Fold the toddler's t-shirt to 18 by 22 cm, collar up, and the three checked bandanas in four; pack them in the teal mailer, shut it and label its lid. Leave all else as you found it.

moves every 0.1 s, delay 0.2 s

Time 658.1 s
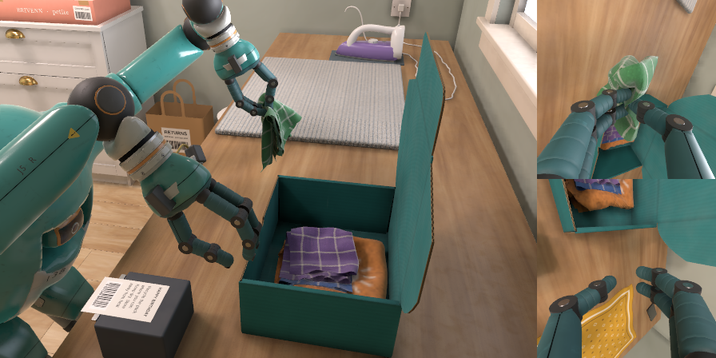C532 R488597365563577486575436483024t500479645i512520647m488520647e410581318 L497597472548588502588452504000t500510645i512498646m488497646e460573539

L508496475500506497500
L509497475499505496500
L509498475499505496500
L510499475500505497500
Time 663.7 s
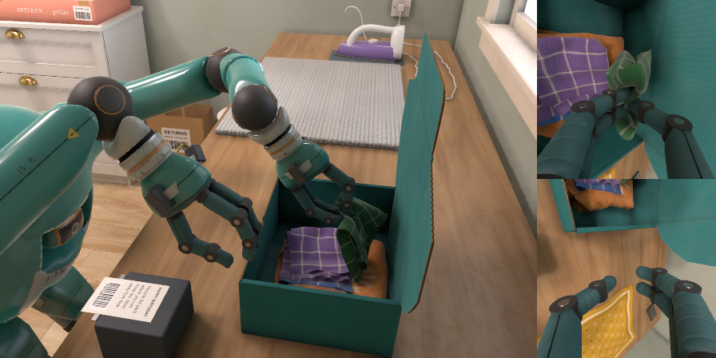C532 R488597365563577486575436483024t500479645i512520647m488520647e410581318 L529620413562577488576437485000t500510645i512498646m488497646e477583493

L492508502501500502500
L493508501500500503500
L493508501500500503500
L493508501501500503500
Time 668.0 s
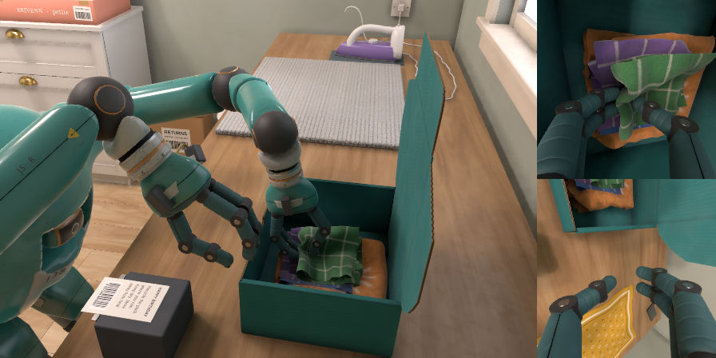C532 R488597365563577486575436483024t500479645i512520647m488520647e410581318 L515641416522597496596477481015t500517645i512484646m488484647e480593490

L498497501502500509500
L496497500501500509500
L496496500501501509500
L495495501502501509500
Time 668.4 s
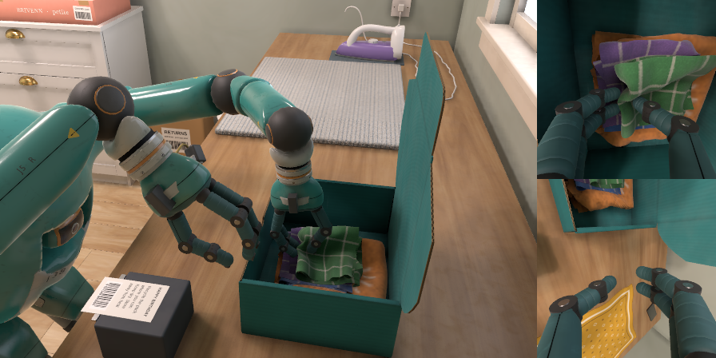C532 R488597365563577486575436483024t500479645i512520647m488520647e410581318 L514640417510600498598490481015t500517645i512484646m488484647e479593486

L494494501502500509500
L494493501502500507500
L495492501501500505500
L498491501
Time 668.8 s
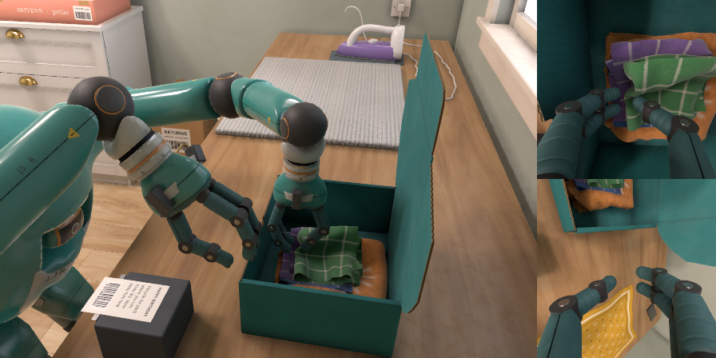C532 R488597365563577486575436483024t500479645i512520647m488520647e410581318 L511638417496600501598504480015t500517645i512484646m488484647e479593481

L499490501
L499488501
L500488501
L500488501
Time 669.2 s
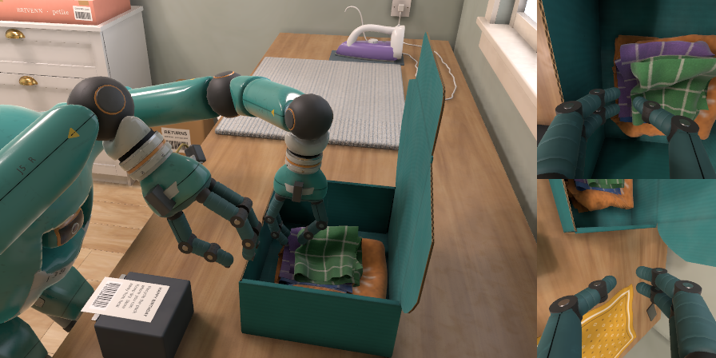C532 R488597365563577486575436483024t500479645i512520647m488520647e410581318 L510634417493600501598507480015t500517645i512484646m488484647e478591481

L499489501500501499500
L499489501500501498500
L499489502500501497500
L499489503499501497500
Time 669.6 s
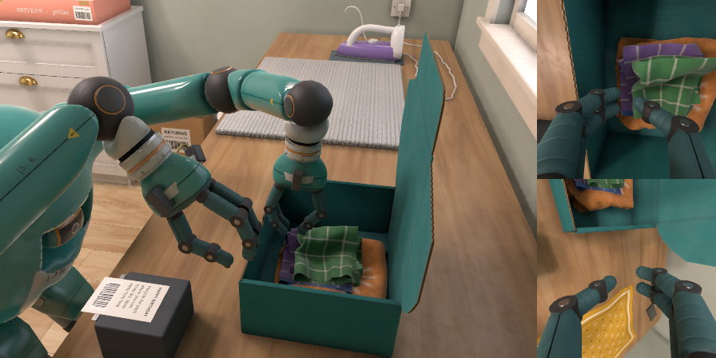C532 R488597365563577486575436483024t500479645i512520647m488520647e410581318 L510629418494600501598506480015t500517645i512484646m488484647e477588481

L499489504499501498500
L499490504500501498500
L499490504500501498500
L499489505499501498500
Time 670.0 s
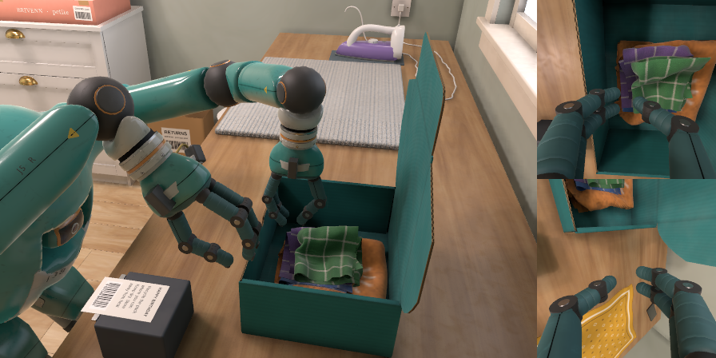C532 R488597365563577486575436483024t500479645i512520647m488520647e410581318 L510624419498600500598502478015t500517645i512484646m488484647e477586483

L499489505499500498500
L499490505500500498500
L499490506500501498500
L500490507499501498500
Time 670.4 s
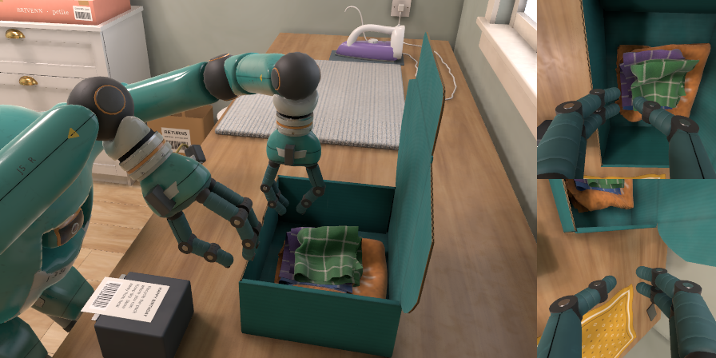C532 R488597365563577486575436483024t500479645i512520647m488520647e410581318 L509620421501600499597498477015t500517645i512484646m488484647e476583486

L500490507499501498500e498492509
L499491506500501498500
L499491506500501498500
L500494505
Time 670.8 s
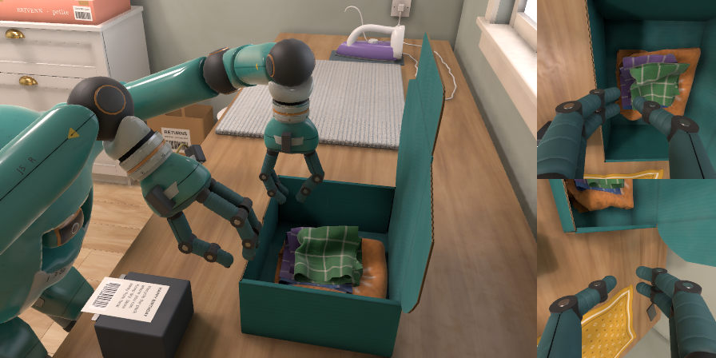C532 R488597365563577486575436483024t500479645i512520647m488520647e410581318 L509615424505600498597495476015t500517645i512484646m488484647e476580489

L500495503500500499500
L500498501500500499500
hold
hold
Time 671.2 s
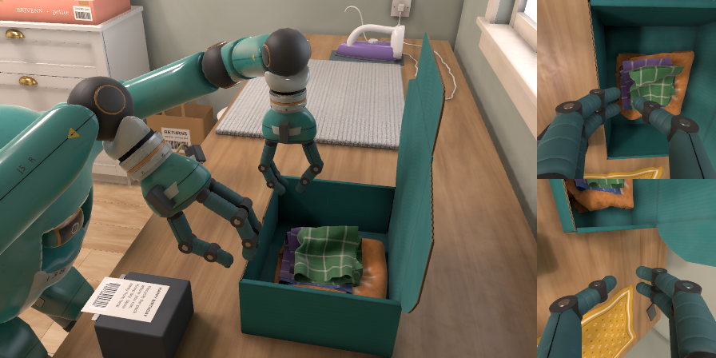C532 R488597365563577486575436483024t500479645i512520647m488520647e410581318 L509613426507600498597493475015t500517645i512484646m488484647e475579491

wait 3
L499501500
hold
L500500500
hold
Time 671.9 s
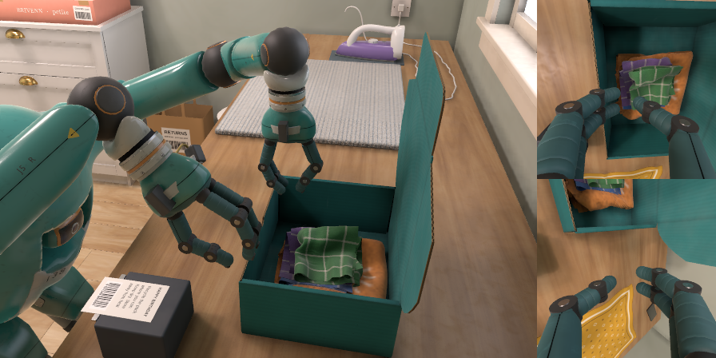C532 R488597365563577486575436483024t500479645i512520647m488520647e410581318 L509613426507600498597493475015t500517645i512484646m488484647e476579491

hold
L501501499
L502503497
L504506495
L505508494500499500500
L506509494500499501500
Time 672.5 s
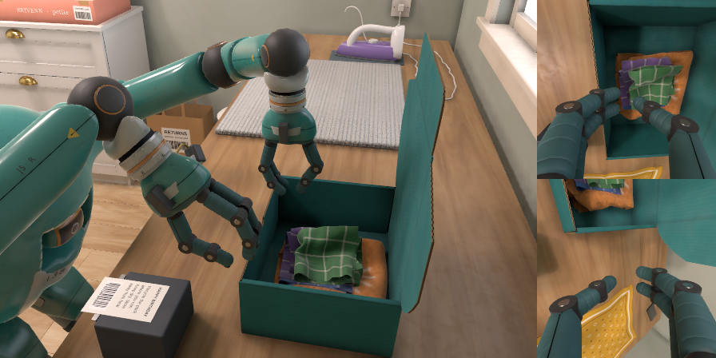C532 R488597365563577486575436483024t500479645i512520647m488520647e410581318 L510614425507600498597493475015t500517645i512484646m488484647e476580490

L506509493500499501500
L506510493
L506510494500499500500
L506511495
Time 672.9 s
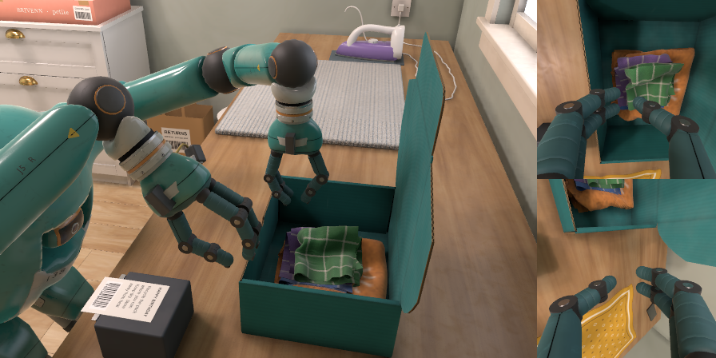C532 R488597365563577486575436483024t500479645i512520647m488520647e410581318 L512617422506600499597494477015t500517645i512484646m488484647e476582486

L506510495500499500500
L506510495
L506511495
L506511496500499501500
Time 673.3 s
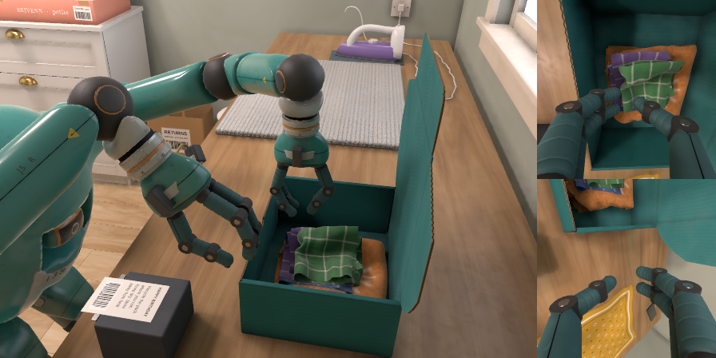C532 R488597365563577486575436483024t500479645i512520647m488520647e410581318 L515622420506600499597494478015t500517645i512484646m488484647e476584483

L506511497
L506511497
L506511497
L506512497
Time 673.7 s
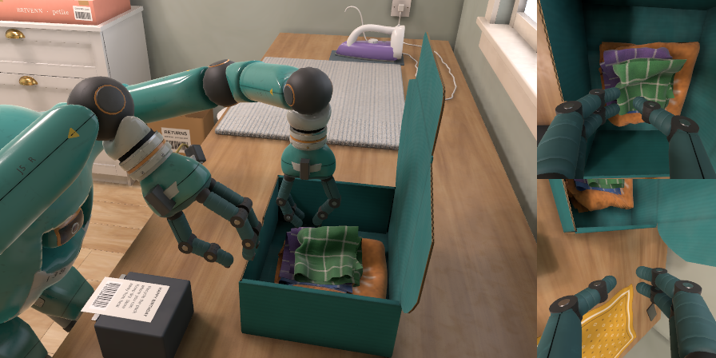C532 R488597365563577486575436483024t500479645i512520647m488520647e410581318 L517627418505600499598495479015t500517645i512484646m488484647e477587481

L505512498
L503512500
L502512502
L502511504
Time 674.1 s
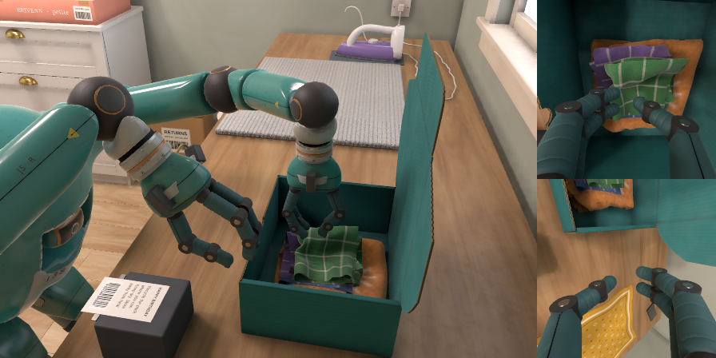C532 R488597365563577486575436483024t500479645i512520647m488520647e410581318 L520632417505600499598495479015t500517645i512484646m488484647e477590480

L502511506
L502510508
L501510508
L501509508
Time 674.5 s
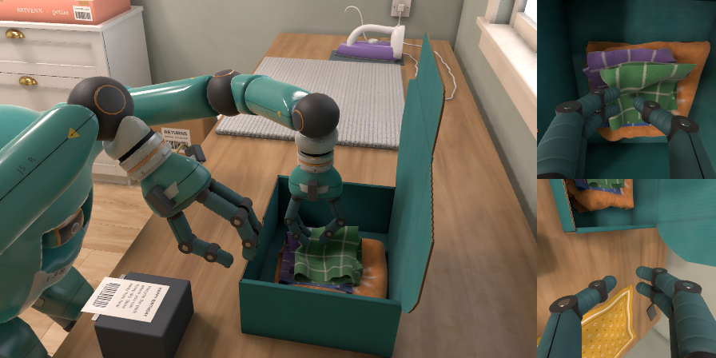C532 R488597365563577486575436483024t500479645i512520647m488520647e410581318 L520637419505600499598495479015t500517645i512484646m488484647e479592483

L501508509
L501505507
L501503505
L500502502
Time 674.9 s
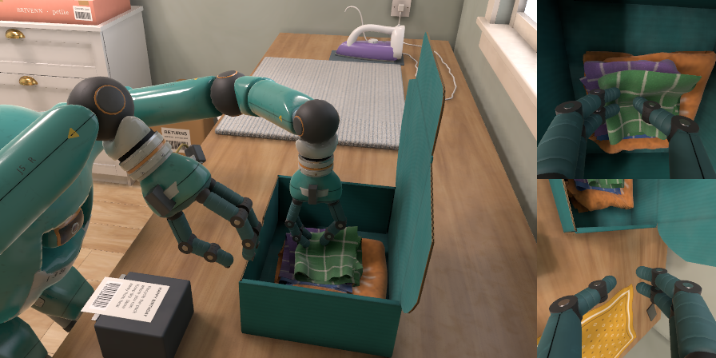C532 R488597365563577486575436483024t500479645i512520647m488520647e410581318 L521641423505600499598495478015t500517645i512484646m488484647e480594487

hold
hold
hold
L500497500
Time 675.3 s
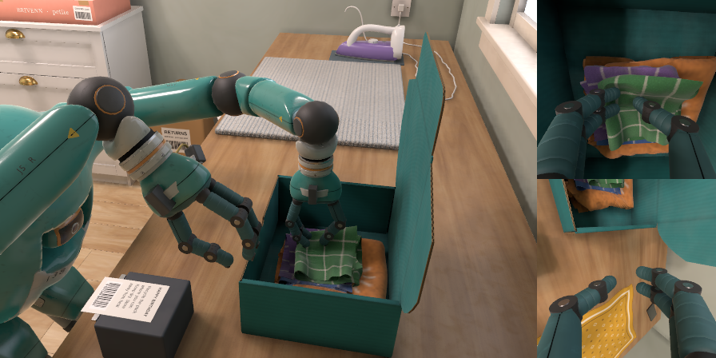C532 R488597365563577486575436483024t500479645i512520647m488520647e410581318 L521641424505600499598495479015t500517645i512484646m488484647e480594488

L500493500
L500489500500500499500
L499486501
L499483502500501499500
L499482503499502498500
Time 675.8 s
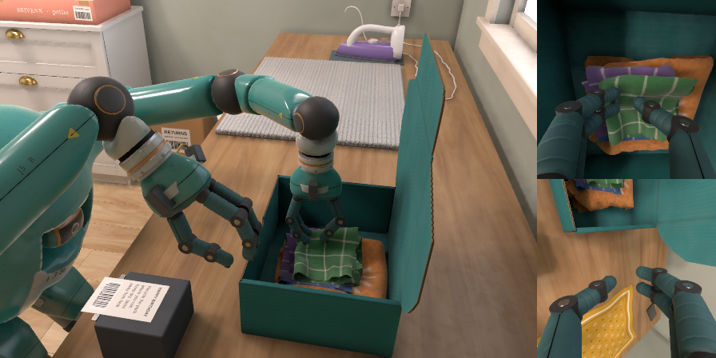C532 R488597365563577486575436483024t500479645i512520647m488520647e410581318 L521638424506600499598494479015t500517645i512484646m488484647e479592488

L498483505
L497483506500501498500
L497483507500501498500
L497483507499502498500
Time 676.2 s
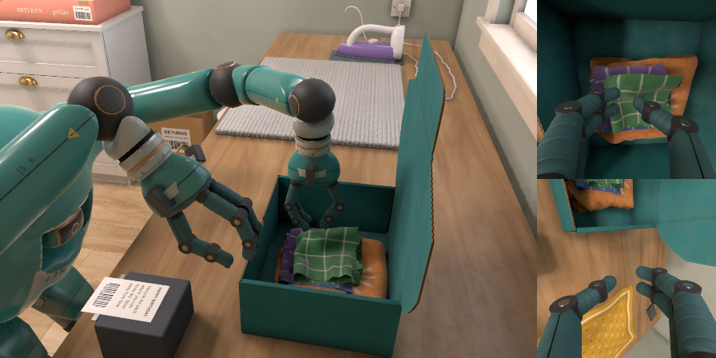C532 R488597365563577486575436483024t500479645i512520647m488520647e410581318 L520630425508600498597492477015t500517645i512484646m488484647e479588490

L497484507499503497500
L496484507499504497500
L495485508499504497500
L495485509499504497500
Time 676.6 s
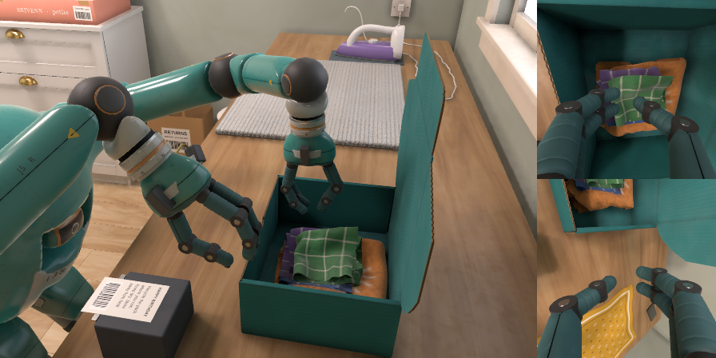C532 R488597365563577486575436483024t500479645i512520647m488520647e410581318 L519623428512599497596488473015t500517645i512484646m488484647e478585495

L495485510499504497500
L494486510499504497500
L494487510500504497500
L495488509500504498500
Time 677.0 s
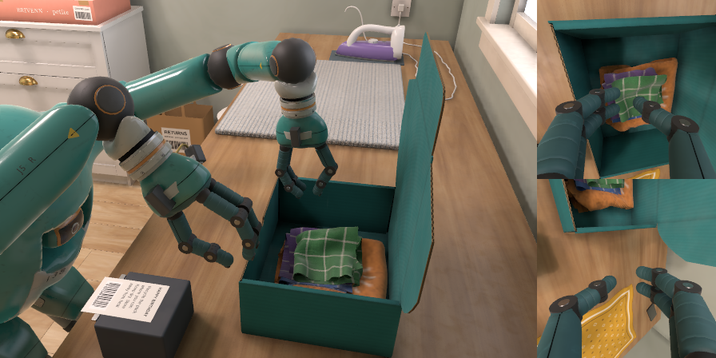C532 R488597365563577486575436483024t500479645i512520647m488520647e410581318 L517617432516599494593483468015t500517645i512484646m488484647e477582501

L496491507499503498500
L497494505499502499500
L498497503
hold
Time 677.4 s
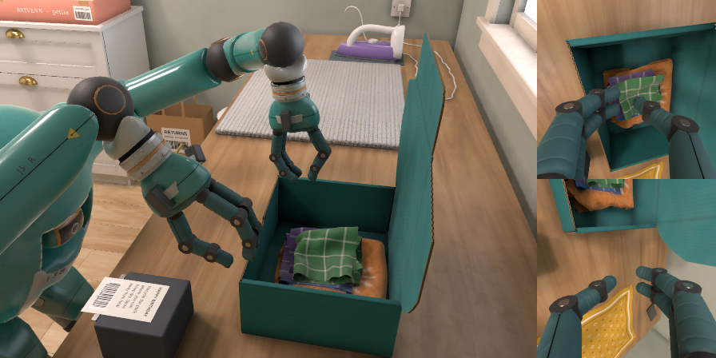C532 R488597365563577486575436483024t500479645i512520647m488520647e410581318 L515612436519598492591479463015t500517645i512484646m488484647e476581505

hold
hold
R501498501t500492500i500508500m500509500 L501499502500503499500t500509500i500491500m500491500
R503496501t500484500i500517500m500517500 L501497505500507499500t500512500i500488500m500488500
R504494502500500499500t500481500i500520500m500520500 L502496509500511500500
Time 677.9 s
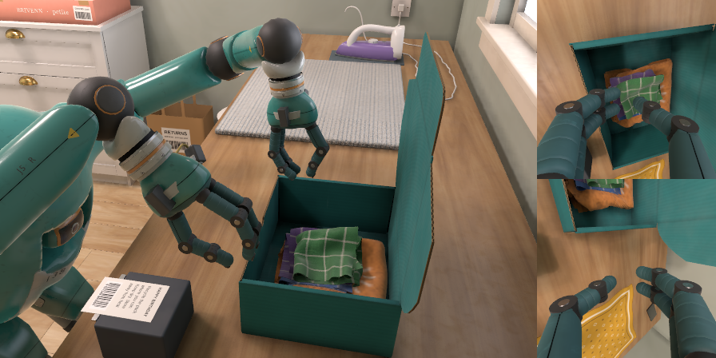C532 R488597365563577486575436483025t500478645i512520647m488520647e410581318 L514611436519598492590479462016t500517645i512484646m488484647e476581506

R505492502500499498500 L503495511499514500500
R506491503 L504494512499517499500e498500513
R507490503499500498500 L504493513499518499500e497498513
R508490503499500498500 L503493514499518499500
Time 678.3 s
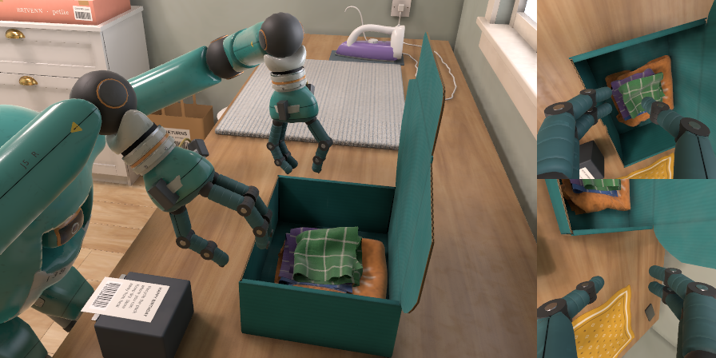C532 R490594366564576487574435484062t500460646i512539647m488539647e412580319 L515609440518598488582478447038t500528645i512473646m488473647e475581511

R508490503 L503493514500518499500
R507489504500499499500 L504493513500518500500
R507489504500499498500 L504493512499518500500
R508489504499499498500 L504493512499518499500
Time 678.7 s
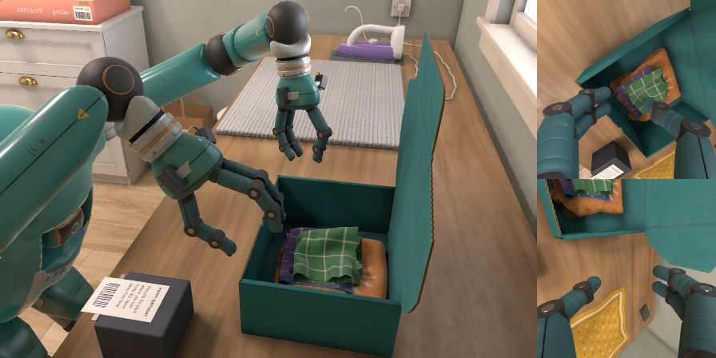C532 R493590367565574486573433485065t500458645i512541647m488541647e415579322 L517606446515597483564477427039t500529645i512472646m488472647e474581515

R508489504499499498500 L505493513500519499500
R508489504500500498500 L504493512501518498500
R508489504500500498500 L504493511503517496500
R508488504500500498500 L504493511505517495500
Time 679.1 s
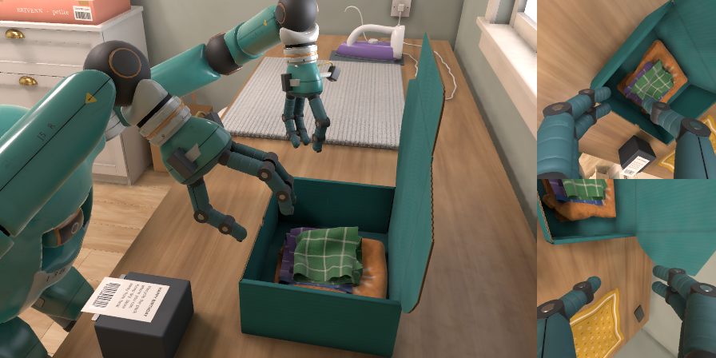C532 R497585369568572487571431486065t500458645i512541647m488541647e417577324 L519603451510597479542476412039t500529645i512472646m488472647e474582517

R508488505500500498500 L504493511505517494500
R508488505499500498500 L505493511506516494500
R508488506499500498500 L505493511506516494500
R507489505500500498500 L506493510506516493500
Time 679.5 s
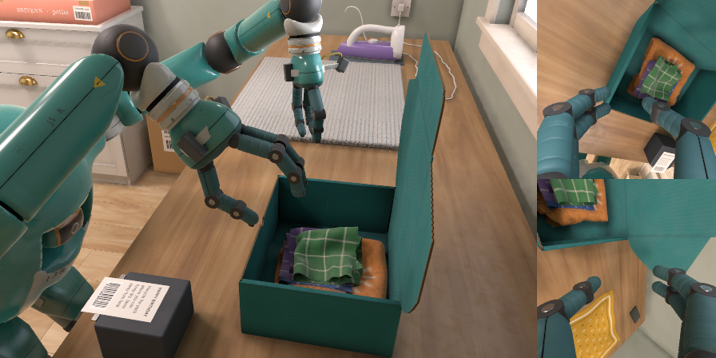C532 R500580371570571487569429486065t500458645i512541647m488541647e420575328 L521600456513598482516480403039t500529645i512472646m488472647e473580518

R508488505500500498500 L506493511506516493500
R508488506 L506494511506516494500
R508488506499500498500 L506494510506516494500
R508488505e503492509 L506493509506516493500
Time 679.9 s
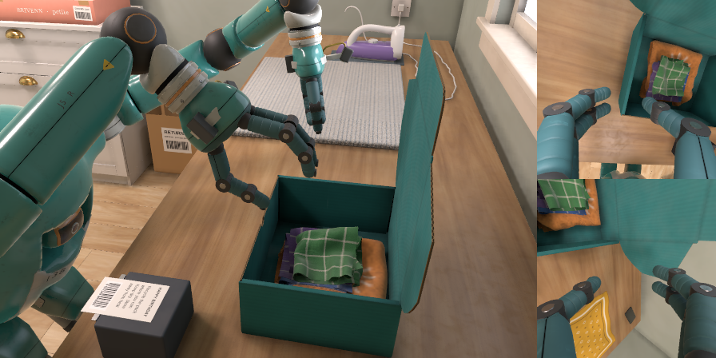C532 R504575373571569486567427487065t500458645i512541647m488541647e423573331 L523597461519597488491489401039t500529645i512472646m488472647e472579518

R509488506500500498500 L506493509506516493500
R509488506500500498500 L506493510506516494500
R509488506500500498500 L507493510506516494500
R509488506500500498500 L507493509506516494500
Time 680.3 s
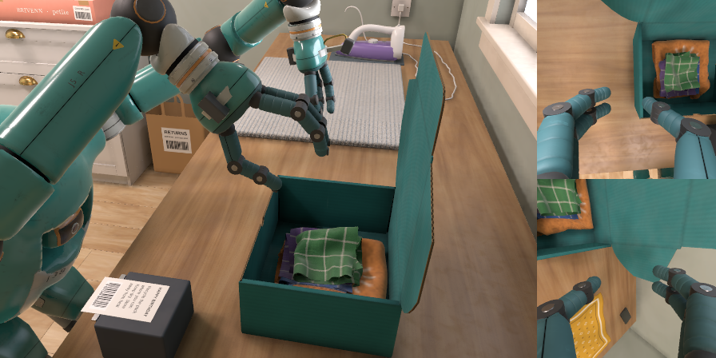C532 R507569376573567486566426487065t500458645i512541647m488541647e425570336 L526594465525596491466500406039t500529645i512472646m488472647e472578520

R510488506499500498500 L507492509505516493500
R510488506499500498500 L507492509503516493500
R510488507500500497500 L507492510501516493500
R510487507500500497500 L507492511499516492500
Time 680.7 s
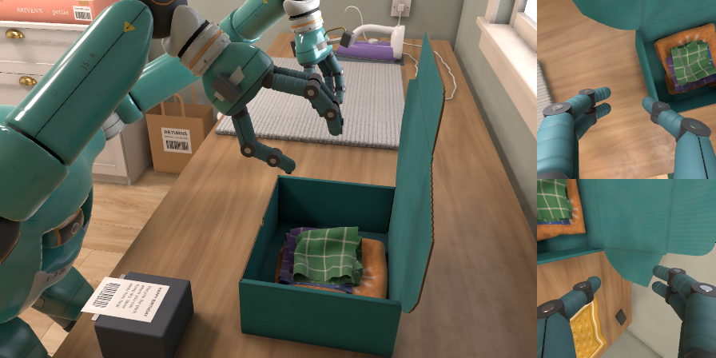C532 R511564378575565485564424488065t500458645i512541647m488541647e428568341 L529591469532594492445512417039t500529645i512472646m488472647e470577522

R510486507499500497500 L507492511497516491500e492501521
R510486507 L507491512497516492500e492504520
R510486507499500497500 L508491512497516492500e494504516
R511486507499500497500 L509492511496516492500
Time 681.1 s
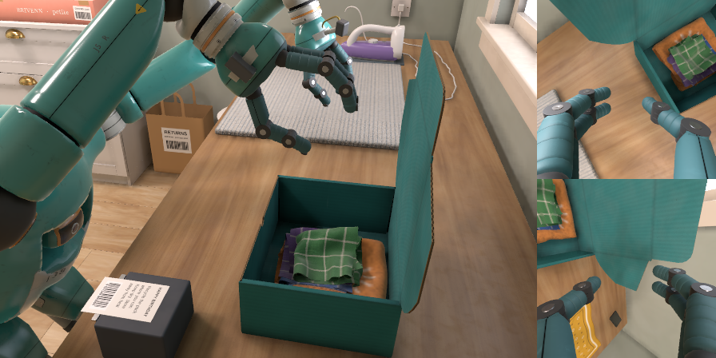C532 R516558381577562485561421488065t500458645i512541647m488541647e430565346 L533587474540590481429518432039t500529645i512472646m488472647e468579530

R512487507500500497500 L509491511496517492500
R513487508500500497500 L510490510497517492500
R513489506499500497500 L511491508497516492500
R514492504499500497500e508501514 L512491506496516492500
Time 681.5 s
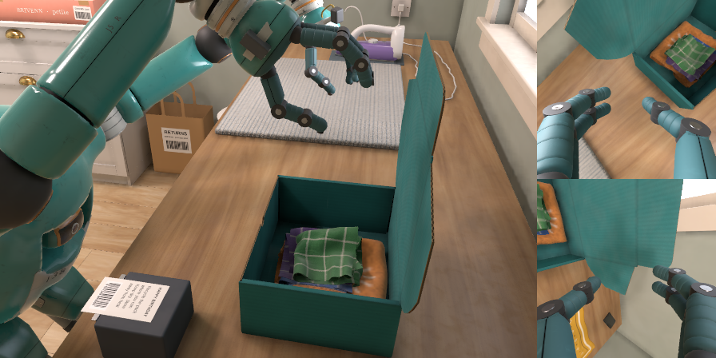C532 R521552385579559485558419489065t500458645i512541647m488541647e432563353 L537583478544583466416524451039t500529645i512472646m488472647e466581536

R516494503500500497500e509503513 L513491504496516492500
R518498502500500497500 L515491501495514491500
R520500501499500496500 L517492498494511490500
R524505499499500496500 L522493494493508490500
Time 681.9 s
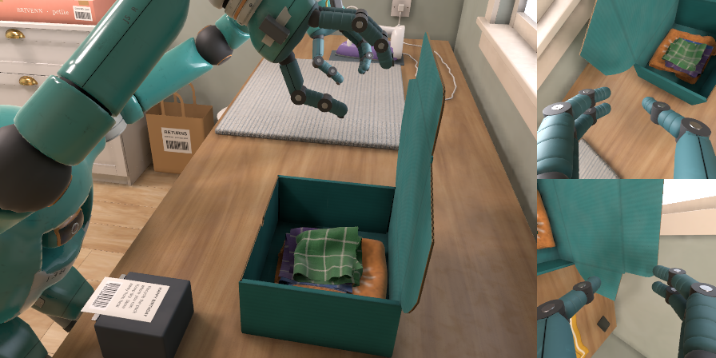C532 R527548386582556484554417489065t500458645i512541647m488541647e435564359 L542579480543576452410532470039t500529645i512472646m488472647e466583536

R527509497499500496500 L527494492492505490500
R524509496499500496500 L525495491493502491500
R517507498499500497500 L518497493495501494500
R508503499500500498500 L508497497497501497500
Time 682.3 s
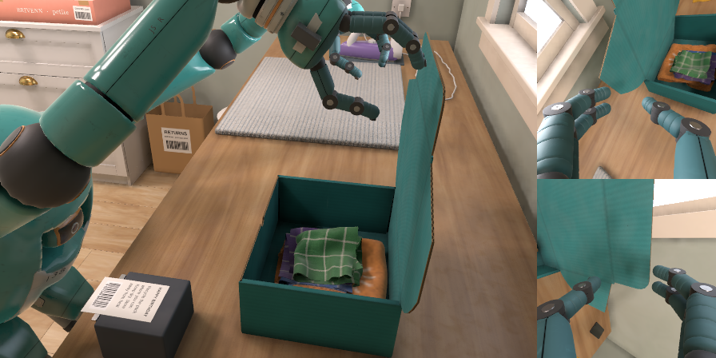C532 R538551386584551483550414490065t500458645i512541647m488541647e439567362 L552576477548563439413542476039t500529645i512472646m488472647e469585533

L503499499
hold
hold
hold
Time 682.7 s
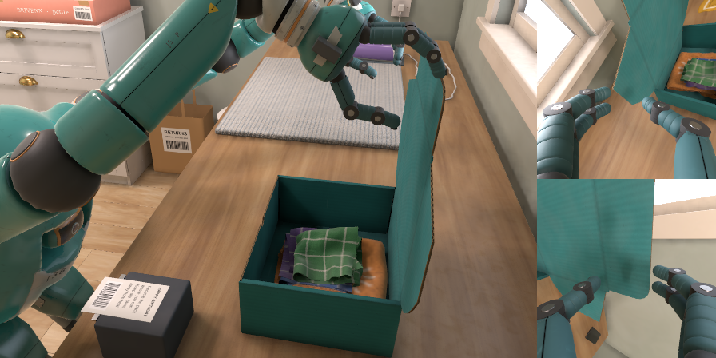C532 R541552385586549483548413490065t500458645i512541647m488541647e440568363 L556575475549559436414545475039t500529645i512472646m488472647e470585531

hold
R499500500
hold
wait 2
R502500500t500508500i500492500m500492500
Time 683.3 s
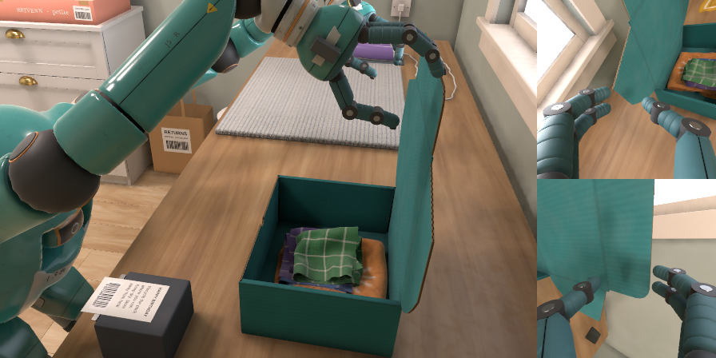C532 R541552385586549483548413490065t500458645i512541647m488541647e440568363 L556575475549559436414545475039t500529645i512472646m488472647e470585531

R504500499t500512500i500488500m500488500
R506501499499500499500t500511500i500488500m500488500
R507501499t500503499i500497499m500497499
R508502499500500499500t500507499i500495499m500494499
R509503499t500505499m500496499
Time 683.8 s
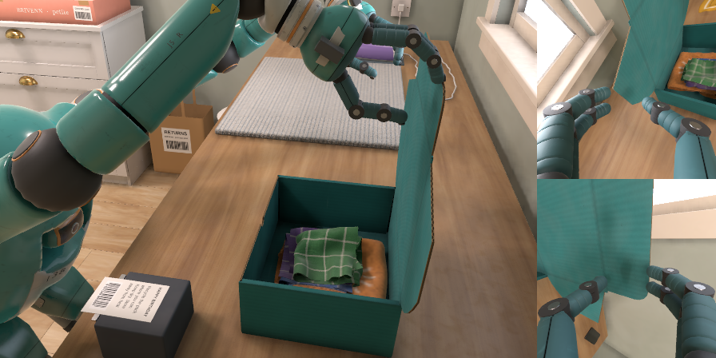C532 R543552385586548483547412491045t500469646i512531647m488531647e440568364 L556575475549559436414545475039t500529645i512472646m488472647e470585531

R509505498
R508507498500500500500
R506508499
R505508499m500495499
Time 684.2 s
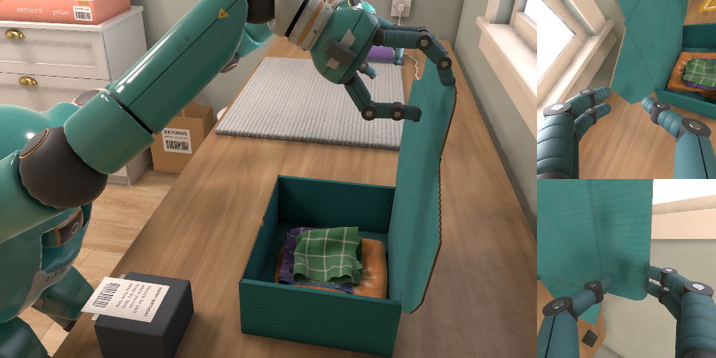C532 R546552384587547483546412491040t500474645i512531646m488531647e441569366 L556575476550559436414545475039t500529645i512472646m488472647e470585531

hold
hold
hold
hold
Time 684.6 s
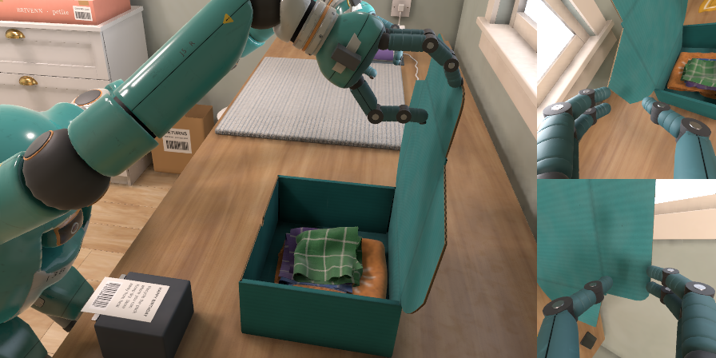C532 R547553384587546483545411491042t500474644i512533647m488533647e442569366 L556575475549559436414545475039t500529645i512472646m488472647e470585531

R501505500
R500505500
R499504500 L500500500
R499504500
R498504501
R497503501
R497503501
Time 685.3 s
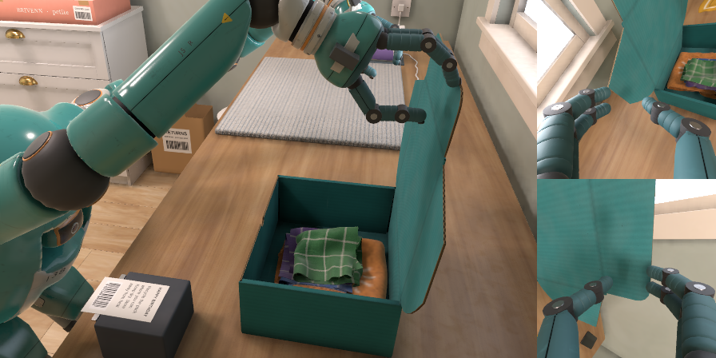C532 R546553384587546483545411491042t500474644i512533647m488533647e441569365 L555575476549559436414545475039t500529645i512472646m488472647e470585531

R497504501
R496504501
R496504501
R497504501
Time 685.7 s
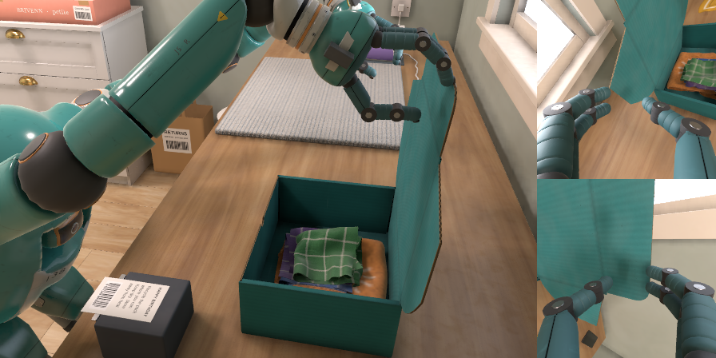C532 R545553385587546483545411491041t500474644i512532647m488532647e441569364 L555575475549559436414545475039t500529645i512472646m488472647e470585531

R497504501
R496505501
R496505501
R497505500
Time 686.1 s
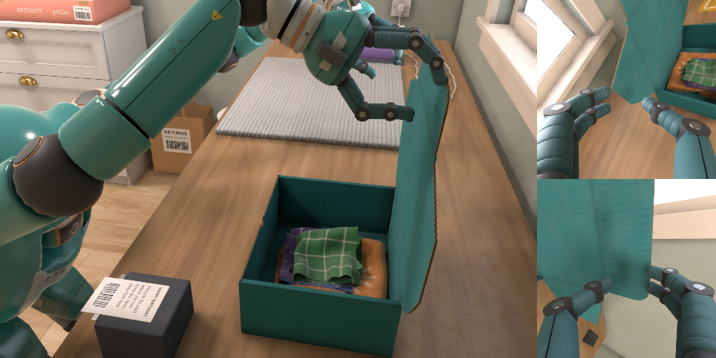C532 R543553385587546483545411491041t500474644i512532647m488532647e440569362 L556575476549559436414545475039t500529645i512472646m488472647e470585531

hold
R501505500
hold
hold
